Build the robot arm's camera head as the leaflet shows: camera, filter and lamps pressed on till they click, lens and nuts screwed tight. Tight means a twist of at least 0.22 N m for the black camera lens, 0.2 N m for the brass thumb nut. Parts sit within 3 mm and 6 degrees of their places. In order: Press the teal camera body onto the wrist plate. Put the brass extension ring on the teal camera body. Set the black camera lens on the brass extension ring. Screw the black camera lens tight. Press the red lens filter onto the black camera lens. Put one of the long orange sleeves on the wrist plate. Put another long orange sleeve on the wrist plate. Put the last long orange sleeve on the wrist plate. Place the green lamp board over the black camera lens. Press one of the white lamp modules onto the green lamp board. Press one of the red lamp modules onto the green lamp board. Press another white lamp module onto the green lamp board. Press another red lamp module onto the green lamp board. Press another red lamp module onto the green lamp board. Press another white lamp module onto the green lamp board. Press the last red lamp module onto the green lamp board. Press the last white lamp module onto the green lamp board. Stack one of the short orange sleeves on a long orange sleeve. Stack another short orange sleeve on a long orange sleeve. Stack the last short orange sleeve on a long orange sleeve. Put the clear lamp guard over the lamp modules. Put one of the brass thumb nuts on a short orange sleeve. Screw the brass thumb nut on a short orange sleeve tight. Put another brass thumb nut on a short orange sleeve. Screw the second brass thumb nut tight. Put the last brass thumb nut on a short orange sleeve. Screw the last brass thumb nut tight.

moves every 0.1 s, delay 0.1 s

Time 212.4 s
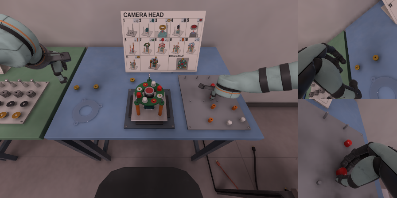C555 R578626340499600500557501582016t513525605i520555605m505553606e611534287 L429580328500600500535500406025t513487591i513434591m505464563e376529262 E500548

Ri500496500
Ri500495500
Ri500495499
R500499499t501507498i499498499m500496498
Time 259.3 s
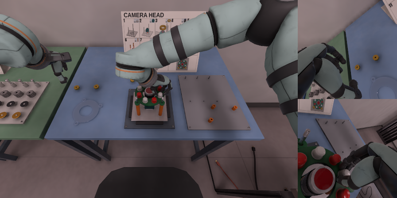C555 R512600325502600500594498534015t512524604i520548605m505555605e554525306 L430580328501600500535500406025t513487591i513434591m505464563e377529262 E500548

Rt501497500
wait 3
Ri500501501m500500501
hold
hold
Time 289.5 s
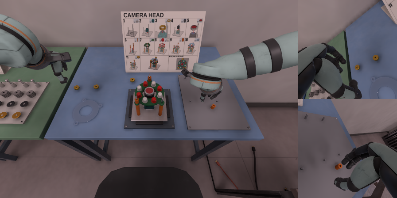C555 R561607324500600499591500540029t513519604i520561605m505561605e597523294 L430580328500600500535500406025t513487591i513434591m505464563e376529262 E500548

R520514502500519500500
R521513502501518500500
R520513502501518500500
R519513502500518500500
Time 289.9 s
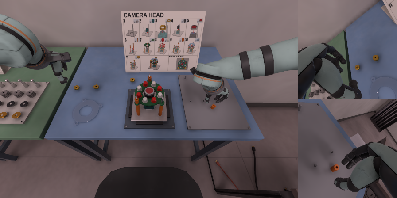C555 R570614326500600500599500513029t513519604i520561605m505561605e600528295 L430580328500600500535500406025t513487591i513434591m505464563e376529262 E500548

R516511502500515500500
R512508501500511500500
R507503500
R502500499
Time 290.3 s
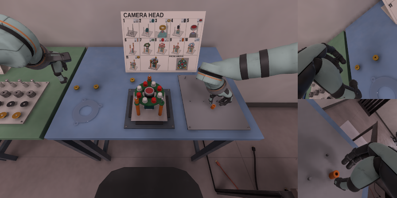C555 R576619327500600499600500493029t513519604i520561605m505561605e602533295 L429580328500600500535500406025t513487591i513434591m505464563e376529262 E500548

hold
hold
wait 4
R499498499
hold
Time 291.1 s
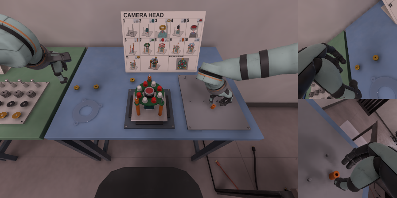C555 R576619327500600499600500493029t513519604i520561605m505561605e602533295 L430580328500600500535500406025t513487591i513434591m505464563e376529262 E500548

hold
R501499499500501500500
R502503500
R502509500501501499500
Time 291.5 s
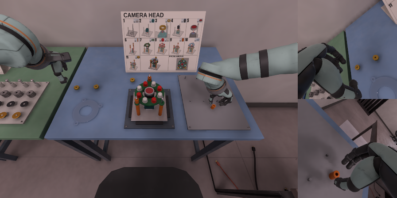C555 R576619327500600499600500492029t513519604i520561605m505561605e602533295 L430580328500600500535500406025t513487591i513434591m505464563e376529262 E500548

R502513500
R502512500
R501508499
R500503499
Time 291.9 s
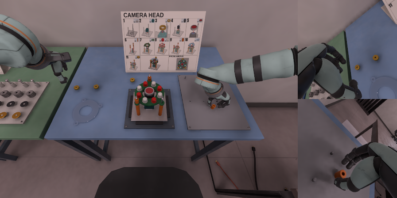C555 R577625327501600500600499492029t513519604i520561605m505561605e601537296 L430580328500600500535500406025t513487591i513434591m505464563e376529262 E500548

hold
hold
Rt500502500i500497500m500497500
Rt500504500i500495500m500495500
Ri500495500
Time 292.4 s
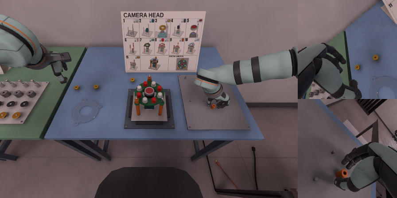C555 R576625328501600500600499492027t513519604i520559605m505559605e601538297 L430580328500600500535500406025t513487591i513434591m505464563e376529262 E500548

Rt500503500i500495500m500495500
Rt500503500i500495500m500495500
Ri500495500m500495500
Rt500503500i500494500m500495500
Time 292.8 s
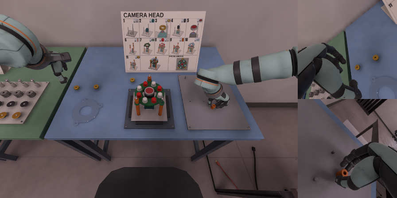C555 R576625327501600500600499492017t513523604i520553605m505553605e601538297 L430580328500600500535500406025t513487591i513434591m505464563e376529262 E500548

Rt500503500i500494500m500495500
Rt500503501i500494500m500495500
Rt500499501i500494500m500500499
Rt500501500i500497500m500498499
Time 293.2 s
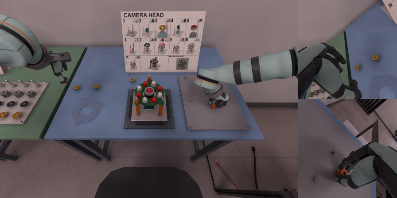C555 R576625328501600500600499492011t513525605i520546606m505549606e601538297 L430580328500600500535500406025t513487591i513434591m505464563e376529262 E500548

Rt500506498i499498499m500497499
Rt501511497i499497498m500495499
Rt500509497i499498498
Rt500509498i499497499m500494498
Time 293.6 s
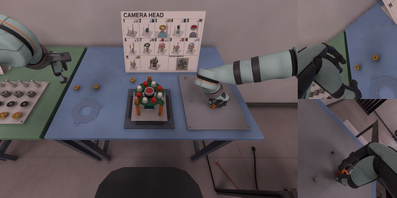C555 R576625327501600500600499492008t513526604i520544605m506549606e601538296 L430580328500600500535500406025t513487591i513434591m505464563e376529262 E500548

Rt500508498
hold
hold
R500491499
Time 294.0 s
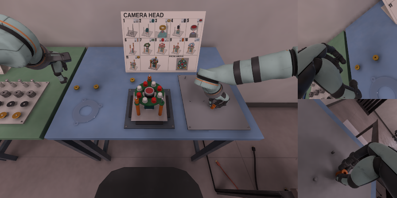C555 R576625328501600500600499492008t513526604i520544605m506549606e601538297 L430580328500600500535500406025t513487591i513434591m505464563e376529262 E500548

R500481499
R499469499
R495461498500499500500
R482463496500494500500
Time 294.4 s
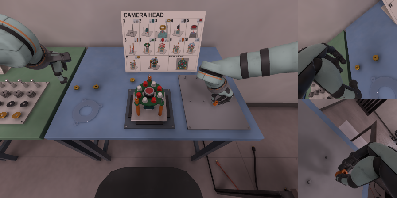C555 R576616327501600500600499492008t513526604i520544605m506549606e602532295 L429580328500600500535500406025t513487591i513434591m505464563e376529262 E500548

R468469494500489500500t500510498m499493497
R459475492500487500500t500511497i499496499
R455479492499486500500i499496498m499492496
R455481492499486500500
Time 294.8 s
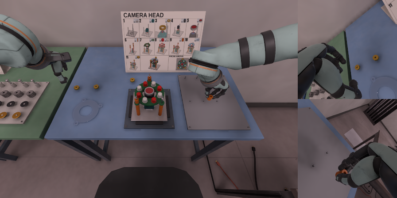C555 R561603325501600501600499509007t513527605i520544606m506549606e596523295 L430580328500600500535500406025t513487591i513434591m505464563e376529262 E500548

R455481491500486500500
R455481491500485501500
R455481491500485501500
R455481491500486501500
